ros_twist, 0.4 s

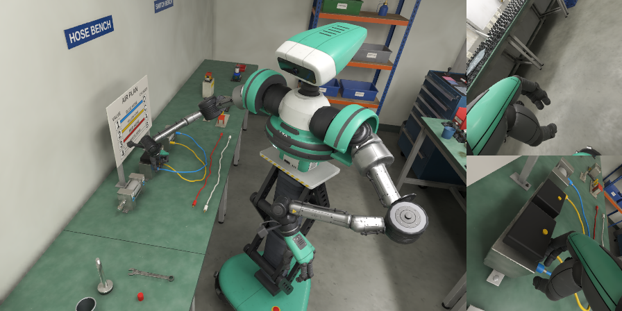R 340 -566 63, 4 5 -100, -76 -65 -6, 25, tips 15 28 124, 25 68 125, 7 67 125, -10 40 63, -21 39 57. L 311 299 173, 0 0 -100, 5 -100 0, 32, tips 15 -23 124, 24 -71 125, 6 -71 125, -10 -40 66, -22 -39 59. Base. Camera 869 597 992, -55 -62 -56, -77 63 6

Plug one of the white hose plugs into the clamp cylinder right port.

right_twist: {linear: {x: 0.000, y: 0.001, z: 0.005}, angular: {x: 0.00, y: 0.00, z: 0.00}}
right_gripper: {position: 0.033}
right_thumb: {thumb_x: 0.000, thumb_y: 0.005, thumb_z: 0.000}
right_index: {index_x: -0.003, index_y: -0.003, index_z: 0.000}
right_middle: {middle_x: -0.001, middle_y: -0.005, middle_z: 0.000}
right_ring: {ring_x: 0.000, ring_y: 0.000, ring_z: 0.008}
right_little: {little_x: 0.000, little_y: 0.000, little_z: 0.000}
left_twist: {linear: {x: 0.000, y: 0.000, z: 0.000}, angular: {x: 0.00, y: 0.00, z: 0.00}}
left_gripper: {position: 0.032}
left_thumb: {thumb_x: 0.000, thumb_y: 0.000, thumb_z: 0.000}
left_index: {index_x: 0.000, index_y: 0.000, index_z: 0.000}
left_middle: {middle_x: 0.000, middle_y: 0.000, middle_z: 0.000}
left_ring: {ring_x: 0.000, ring_y: 0.000, ring_z: 0.000}
left_little: {little_x: 0.000, little_y: 0.000, little_z: 0.000}
cmd_vel: {linear: {x: 0.000, y: 0.000}, angular: {z: 0.000}}
